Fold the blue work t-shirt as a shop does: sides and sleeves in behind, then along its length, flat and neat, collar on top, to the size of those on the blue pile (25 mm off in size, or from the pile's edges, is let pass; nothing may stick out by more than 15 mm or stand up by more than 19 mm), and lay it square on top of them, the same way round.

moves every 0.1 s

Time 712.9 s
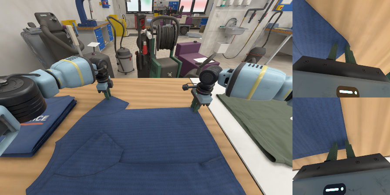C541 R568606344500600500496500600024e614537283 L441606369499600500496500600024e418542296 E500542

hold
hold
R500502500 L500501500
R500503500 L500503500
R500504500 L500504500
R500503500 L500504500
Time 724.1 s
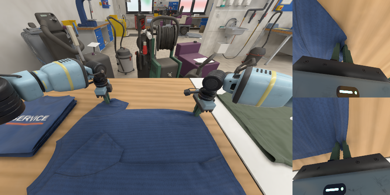C541 R568607336500600500496500600011e619538279 L442607360500600500496500600011e406540293 E500542

R501504500500500500497
L500504500499500501497
hold
R500504500499500500497
L500504500500500500500
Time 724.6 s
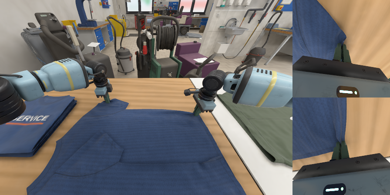C541 R568607336500600500496500600004e619538279 L442607360500600500496500600004e407540293 E500542

hold
hold
hold
R500504500500500500492 L500504500499500500497
hold
hold
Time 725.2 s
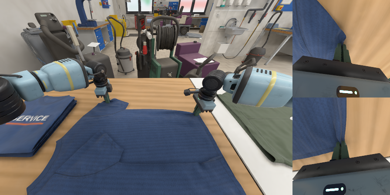C541 R568607336500600501496499600003e619538279 L442607360500600500496500600003e407540293 E500542

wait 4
R500502499 L500500498
R500501499499499500500 L500495496500500500500
R500499498 L500490495
R500497497 L500486494
R501495497 L500485492
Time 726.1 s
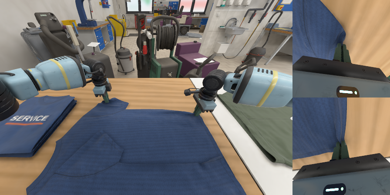C541 R568607335500600500496500600003e619538278 L442604358500600500496500600003e404537291 E500542

R500494497 L500484491
R500493497 L501483490
R500493496 L501482489
R501493494 L501481487
R501493494 L500481485
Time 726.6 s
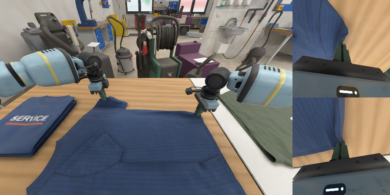C541 R568603333500600500496500600003e621537277 L442594352500600500496500600003e399532288 E500542

R501493494 L501481485500500500500
R500494494 L501482484
R500495494 L501482484
R500496494501500500500 L500483484500500500500e491486491
R500496495502500500500 L501483483501500500500e491486491
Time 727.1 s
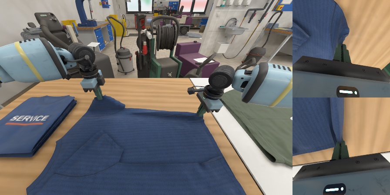C541 R569600330500600500496500600003e623535275 L442584343500600500496500600003e393526284 E500542

R500496495 L501484483e489492490
R500496495501500500500 L501485483501500500500e490494491
R500497495502500500500 L501486483501500500500
R500497495 L501486483502500500500
R500498495501500500500 L501488483
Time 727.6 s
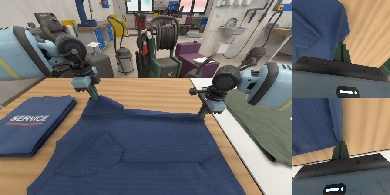C541 R569598327500600504496496600003e625535272 L443576334500600503496497600003e387522278 E500542

R500498495501500500500 L501489484501500500500
R500499495502500500500 L501491484502500500500
R500499496502500500500 L501493484
R500499496502500500500 L501494485502500500500
R500499496 L501495487502500500500
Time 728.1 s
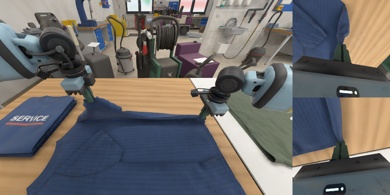C541 R569597325500600507496493600003e627535270 L443571325500600506496494600003e383520274 E500542

R500499497502500500500 L500496487502500500500
R501499497 L500496488502500500500
R501499497501500500500 L500497489
R501500497501500500500 L500498490501500500500
R500500498e501496498 L501499491501500500500e495497494
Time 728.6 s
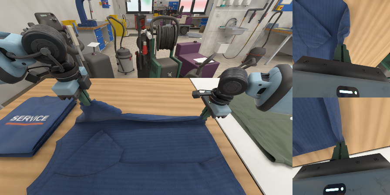C541 R569597323500600509496491599003e628535268 L443570319500600510496490599003e380519270 E500542

L501500495501500500500e497497496
L500500498e499498498
hold
R500500500501500500500
hold
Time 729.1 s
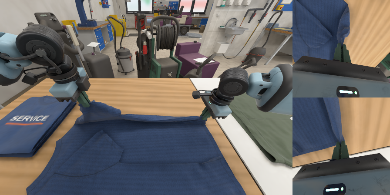C541 R569597323500600510496490599003e628534268 L444569317500599510496490599003e379518269 E500542

hold
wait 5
L500500501
R500500501 L500500502 B498500500
R500500503 L500500503 B497500500
R500500504 L500500503 B496500500
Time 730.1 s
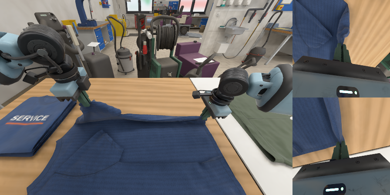C541 R569597323500600510496490599003e628534268 L444570318500599510496490599003e379518269 E500542

R500500506 L500500505 B494500500
R500500507 L500500507 B493500500
R500500508 L500499508 B492500500
R500500509 L500499510 B491500500
R500500511 L500500511 B489500500
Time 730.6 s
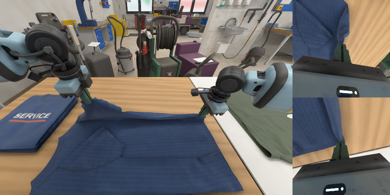C541 R569597327500600510496490599003e627534270 L444569322500599510496490599003e381519271 E500542

R500500511 L500500511 B488500500
R500500512 L500500512 B487500500
R500499513 L500500513 B486500500
R500499515 L500500514 B486500500
R501500515 L500500515 B485500500
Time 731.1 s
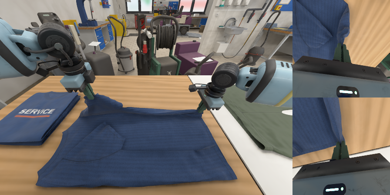C541 R569597334500600510496490599003e623534274 L444569329500599510496490599003e384519274 E500542

R500500516 L500500516 B484500500
R500500516e492497508 L500500516 B484500500
R500500516 L500500516 B484500500
R500500516 L500500516 B483499500
R501501516 L499500516 B483499501
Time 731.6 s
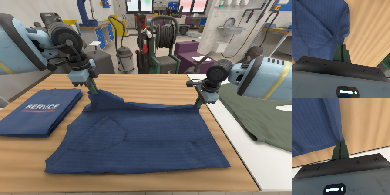C541 R569597343500600510496490599003e619534278 L444570338500599510496490599003e388520278 E500542

R501499516 L500500516 B483500501
R500499516 L500500516 B484500500
R499500516 L499501516 B484500500
R500501516 L500500516e510498506 B484500500
R501500515 L501500515e511496506 B484500500
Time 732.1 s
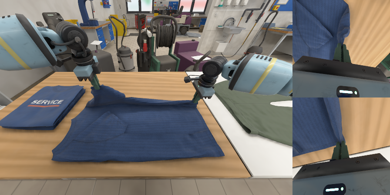C541 R569597352500600510496490599003e613535283 L443570347500599510496490599003e394520282 E500542

R500499514 L500499513e509500506 B485500500
R500500514 L499500513e508502506 B487500500
R500501513 L499501513 B488500500
R500500512 L500501513 B488500500
R500500510 L501500510 B489500500
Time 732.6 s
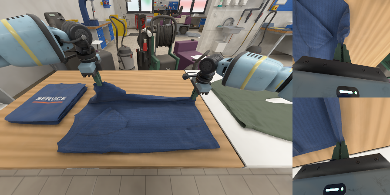C541 R569597359500600510496490599003e608536286 L443570354500599510496490599003e398521285 E500542

R500499509 L500499509 B490500500
R500500509 L500500509 B491500500
R500501508 L500501507 B493500500
R501500506 L500500505 B495500500
R500500504 L500500504 B496500500
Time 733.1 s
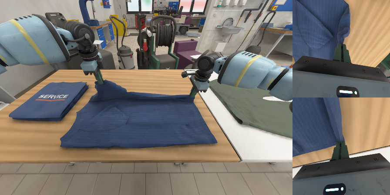C541 R569597363500600510496490599003e604537289 L443570358500599511496489599003e402521287 E500542

R500501503 L500500504 B497500500
hold
hold
hold
hold
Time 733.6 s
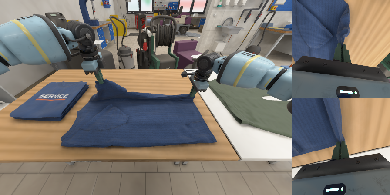C541 R569597364500600510496490599003e604537289 L444570359500599511496489599003e402522288 E500542

hold
hold
R500500500
hold
hold
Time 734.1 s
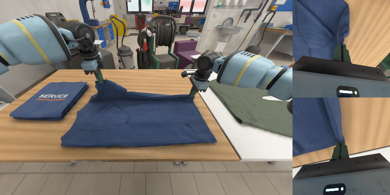C541 R569597364500600510496490599003e604537289 L443570359500599511496489599003e402522288 E500542

hold
R500500499501500500500 L500502496501500500500
R500500498503500500500 L501504492502500500500
R500500497504500500500 L501504490502500500500
R500500497504500500500 L501505489503500500500
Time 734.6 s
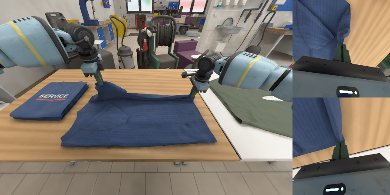C541 R569597363500599513496487599003e606537288 L444571356500599513496487599003e399522286 E500542

R500501497504500500500 L500506488503500500500
R499501497504500500500 L500507487503500500500
R500501497504500500500 L501508486503500499500
R501501497505500500500 L501509486503500500500
R500502496505500500500 L500510486504500500500
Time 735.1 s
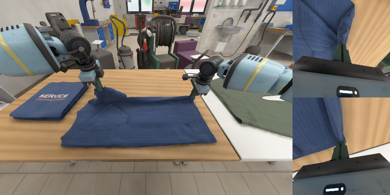C541 R569598361500598521496479598003e611537285 L444575349500598518496482598003e392523282 E500542

R500501496506500500500 L500511486504500500500
R500502496506500500500 L500512485504500500500
R500502497506500501500 L501513485504500500500
R500503496506500500500 L501513486504500500500
R500502496506500500500 L501514487504500500500
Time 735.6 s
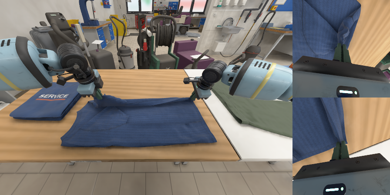C541 R569599359500595532496468595003e616538281 L444582341500597526496474596003e385525277 E500542

R500502496506500500500 L501515487504500500500
R500503497506500500500 L500515486504500500500e492502493
R500504497506500500500 L500515486504500500500
R500503496505500500500 L501514486505500500500
R500503496505500500500e506497494 L501514486504500500500
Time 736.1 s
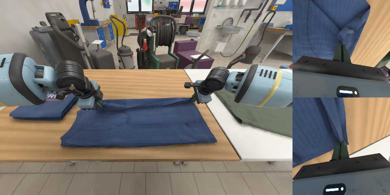C541 R569600357500591542496458591003e620539277 L445590333500594534496466594003e380527273 E500542

R500503496505500500500e506498494 L500514487504500500500
R500502497505500500500 L500513487503500500500
R500504496505500500500 L501513487503500500500
R500503497505500500500 L501512488503500500500
R500503497504500500500 L500512489503500500500
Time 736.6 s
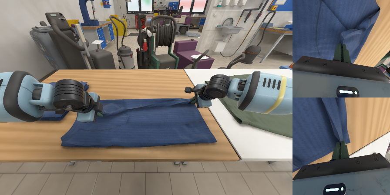C541 R569602356500586550496450586003e623540274 L445598326500592539496461592003e377531271 E500542

R500503497504500500500 L500511490503500500500
R500503497504500500500 L501510490503500500500
R501503498503500500500 L501508491
R501502498502500500500 L501507493502500500500
R500501499502500500500 L500504496
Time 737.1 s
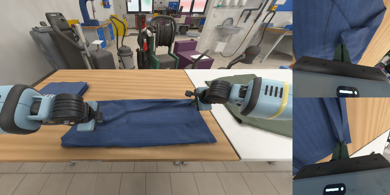C541 R569604354500583555497445583003e625541273 L445603321500590544496457590003e375534270 E500542

hold
R500500500
L500500500
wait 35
L500500498
R500501499 L500501496
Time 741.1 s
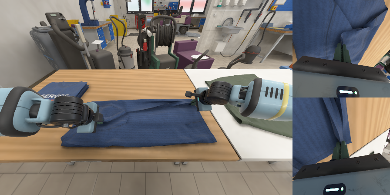C541 R569604354500583556496444583003e625541272 L445603320500590544496456590003e375535270 E500542

R500501498 L500501495
R501501498 L500501494
R501500498 L500501494
R500500498500499500500 L500501495
L500500497
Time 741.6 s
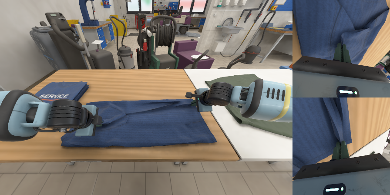C541 R569604353500583556496444583003e626542272 L445603317500590544496456590003e374535269 E500542

hold
hold
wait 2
R500500500500500500517 L500500500500500500517
hold
hold
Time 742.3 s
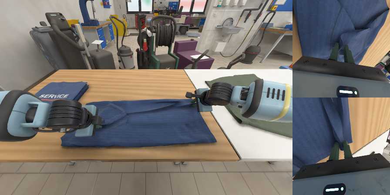C541 R569604353500583556496444583021e626542272 L445603317500590544496456590020e374535269 E500542

hold
R500500499499500500500 L500499499
R500496495498500500500 L501495495499500500500
R500491491497501500500 L501490492497500500500
R500488489495501500500 L500487490496500500500
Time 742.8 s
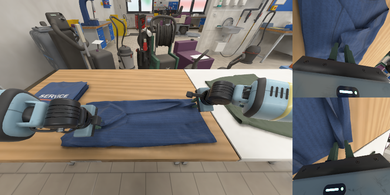C541 R569602351500584554496446584020e627540271 L445601315500591542496458591020e374534268 E500542

R500487490494500500500 L500486491495500500500
R500487493492500500500 L500487495494500500500e502487499
R500489496490500500500 L500488498492500500500e504487501
R499490499489500500500 L500488501491500500500e503492502
R499489501488500500500 L500488503491500500500e503494503
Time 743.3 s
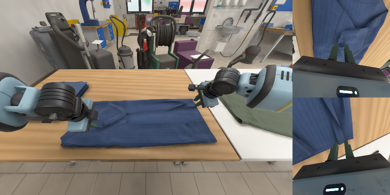C541 R569596348500592540496460592020e625536272 L445594313500595530496470595020e374529268 E500542

R499490503488500500500 L500489506491500500500e506492505
R499492505489500500500 L500490508492500500500e507494506
R499494507490500500500 L499492511492500500500
R498495509490500500500 L499494513492500500500
R498497510492500500500 L499496514494500500500
